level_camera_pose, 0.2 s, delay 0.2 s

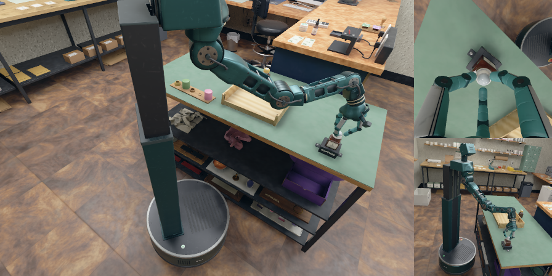R 618 641 719, 0 100 0, -90 0 44, 31, tips 0 -23 152, 21 12 152, -21 12 153. Base. Camera 764, 3 70 71, 100 -4 0
R655660430500600500410500544031t500500500i500500500m500500500 B500500500

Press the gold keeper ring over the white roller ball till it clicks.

R654656431500600500410500543046t500489500i509504500m491504499
